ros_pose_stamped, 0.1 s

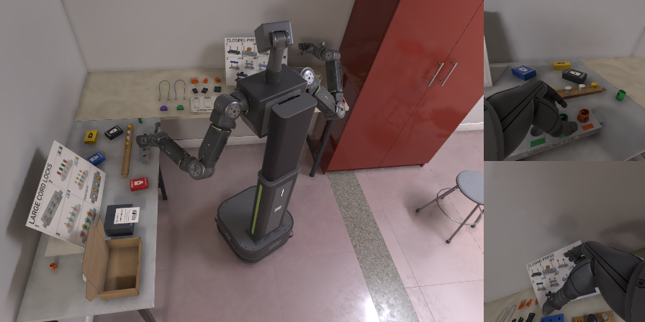R 346 -459 366, 66 68 -32, 71 -70 1, 81, tips 13 -10 103, 18 89 104, 3 90 105, -11 90 102, -24 88 86. L 463 486 45, 62 -27 -73, -41 -91 -2, 19, tips 13 -17 105, 13 -61 105, 5 -36 62, -9 -35 55, -18 -34 48. Base. Camera -775 792 1309, 50 -40 -77, -57 -82 6
right_pose: {position: {x: 0.3461, y: -0.4594, z: 0.3664}, orientation: {x: -0.748, y: -0.317, z: -0.538, w: 0.223}}
right_gripper: {position: 0.0806}
right_thumb: {thumb_x: 0.0125, thumb_y: -0.0104, thumb_z: 0.1033}
right_index: {index_x: 0.0178, index_y: 0.0890, index_z: 0.1043}
right_middle: {middle_x: 0.0033, middle_y: 0.0896, middle_z: 0.1053}
right_ring: {ring_x: -0.0106, ring_y: 0.0899, ring_z: 0.1022}
right_little: {little_x: -0.0236, little_y: 0.0878, little_z: 0.0858}
left_pose: {position: {x: 0.4626, y: 0.4862, z: 0.0447}, orientation: {x: 0.909, y: -0.200, z: 0.359, w: 0.070}}
left_gripper: {position: 0.0188}
left_thumb: {thumb_x: 0.0130, thumb_y: -0.0173, thumb_z: 0.1048}
left_index: {index_x: 0.0125, index_y: -0.0612, index_z: 0.1053}
left_middle: {middle_x: 0.0052, middle_y: -0.0363, middle_z: 0.0620}
left_ring: {ring_x: -0.0087, ring_y: -0.0347, ring_z: 0.0548}
left_little: {little_x: -0.0181, little_y: -0.0336, little_z: 0.0478}
base: {forward: 0.0000, left: 0.0000, turn_left: 0.000}

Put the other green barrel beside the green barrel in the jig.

right_pose: {position: {x: 0.3464, y: -0.4597, z: 0.3662}, orientation: {x: -0.748, y: -0.317, z: -0.538, w: 0.223}}
left_pose: {position: {x: 0.4924, y: 0.4718, z: 0.0559}, orientation: {x: 0.925, y: -0.116, z: 0.360, w: 0.040}}
left_gripper: {position: 0.0190}
left_thumb: {thumb_x: 0.0132, thumb_y: -0.0168, thumb_z: 0.1048}
left_index: {index_x: 0.0124, index_y: -0.0609, index_z: 0.1053}
left_middle: {middle_x: 0.0048, middle_y: -0.0366, middle_z: 0.0617}
left_ring: {ring_x: -0.0087, ring_y: -0.0337, ring_z: 0.0554}
left_little: {little_x: -0.0181, little_y: -0.0336, little_z: 0.0488}
base: {forward: 0.0001, left: 0.0001, turn_left: 0.000}
